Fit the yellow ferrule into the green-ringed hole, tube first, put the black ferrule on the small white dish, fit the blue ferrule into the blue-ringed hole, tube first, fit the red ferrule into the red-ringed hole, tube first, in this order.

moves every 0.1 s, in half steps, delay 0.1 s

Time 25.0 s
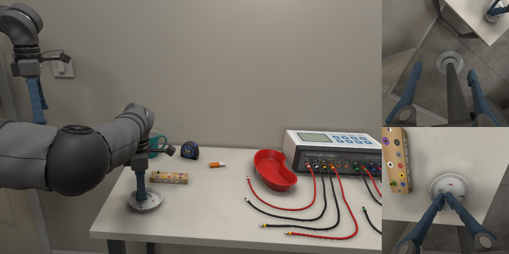C523 R465631416500600500515500401004e459549334 L390572434500600500542500409124e323504484

hold
hold
R500500500500504500500
R500500498500510500500
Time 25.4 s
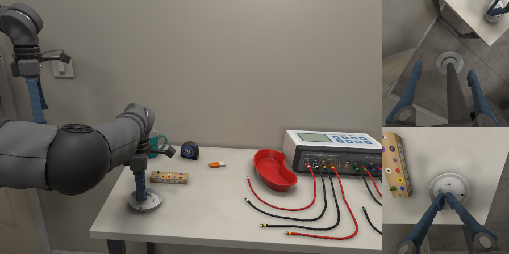C523 R465631416500600500511500401004e459549334 L390572434500600500542500409124e323504484

R500500498500520500500
R500500496500530500500
R500500496500540500500
R500500496500548500500
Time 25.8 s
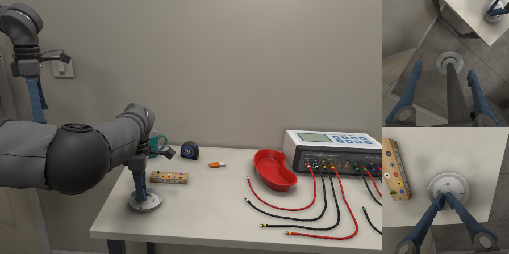C523 R465631415500600500497500400004e459548333 L390572434500600500542500409124e323504484

R500500496500556500500
R501500494500560500500
R499500492500560500500
R499500490500556500500
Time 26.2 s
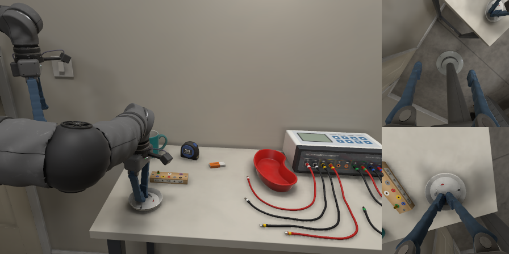C523 R465631414500600500464500407004e459547333 L390572434500600500542500409124e323504484

R497500492500548500500
R497500492500540500500
R499500496500530500500
R500498496500522500500
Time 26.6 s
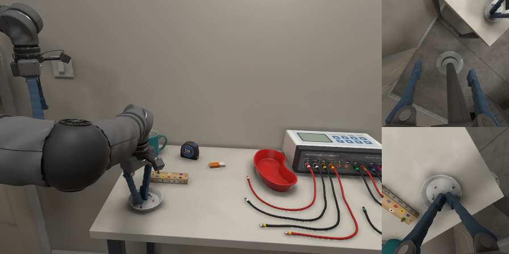C523 R464631413500600500439500421004e460546331 L390572434500600500542500409124e323504484

R500494498
R500490498
R500488500500490500500
R500490500500478500508
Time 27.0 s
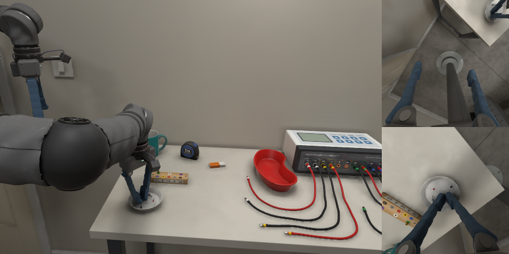C523 R465630412500600500433500426004e460545331 L390572434500600500542500409124e323504484

R500494502500454500500
R500498502500432500500
R502500502500416500500
R502500500500410500500
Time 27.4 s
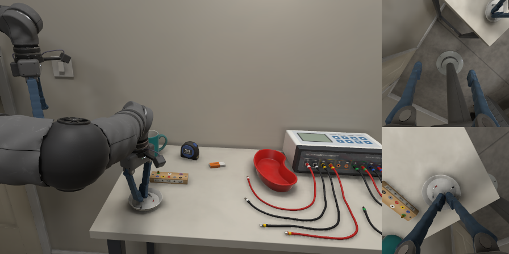C523 R465629413500600500459500409012e460546331 L390572434500600500542500409124e323504484

R502500502500410500500
R502502500500410500500
R502502502500410500500
R502500500500408500500
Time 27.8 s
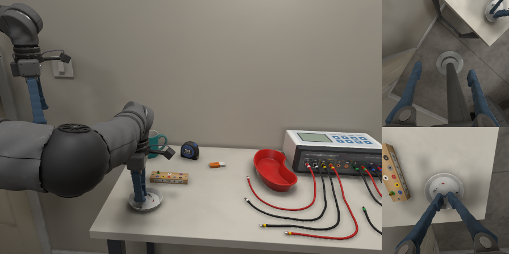C523 R465629413500600500513500401012e459549331 L390572434500600500542500409124e323504484

R502500502500408500500
R502502500500408500500
R504500502500410500500
R502502500500412500500
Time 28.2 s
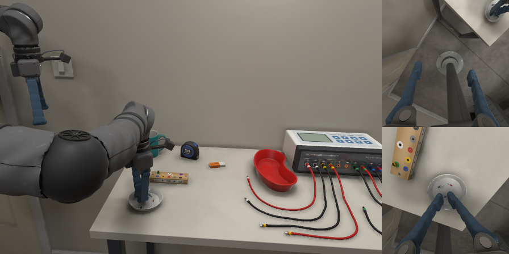C523 R465629413500600500559500419012e459550331 L390572434500600500542500409124e323504484

R502500502500424498500
R500502500500442498500
R500500500500466500500
hold
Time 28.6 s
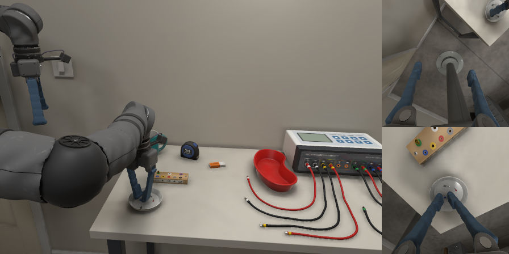C523 R466629413500600500589500455012e458552331 L390572434500600500542500409124e323504484

R502500500500496500500
hold
hold
R498500502500512500500
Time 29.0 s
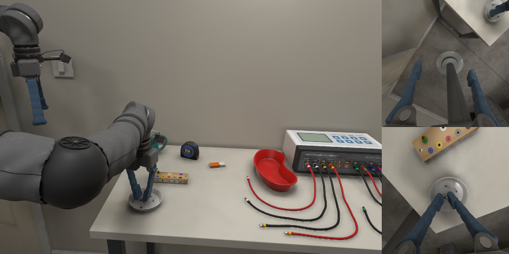C523 R466629413500600500592500461012e458553331 L390572434500600500542500409124e323504484

R496502501498524498500
R494502503498536498500
R493502505499540496500
R496504503498530498500
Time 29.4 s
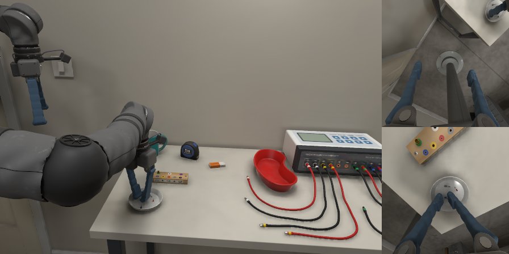C523 R465630414501600499583499445012e458552332 L390572434500600500542500409124e323504484

R498506502
R500506500500506500500
R500506500
hold
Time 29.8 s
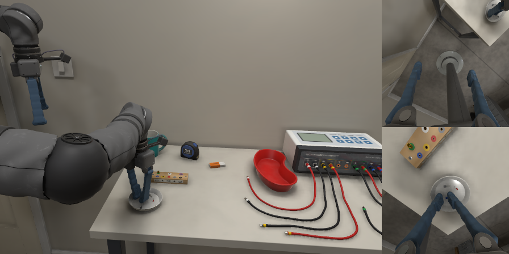C523 R465630414502600499579498439012e458552332 L390572434500600500542500409124e323504484

R500506500
hold
hold
hold
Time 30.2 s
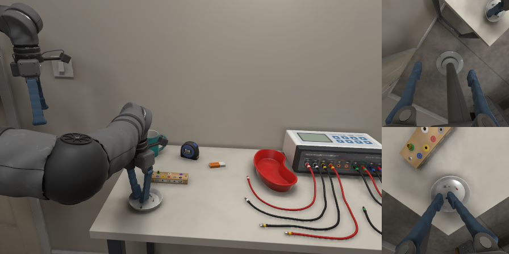C523 R465630414502600499579498439012e458552332 L390572434500600500542500409124e323504484

R500506498
R502506498
hold
R502506496
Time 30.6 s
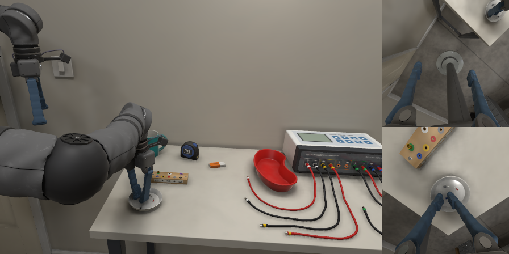C523 R465630414502600499579498439011e458552332 L390572434500600500542500409124e323504484

hold
R502506496
hold
hold
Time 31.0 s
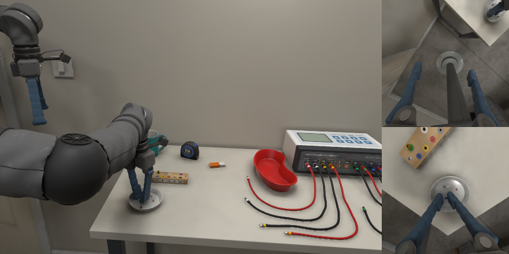C523 R465630414502600499579498439011e458552332 L390572434500600500542500409124e323504484

R502506496
hold
hold
hold
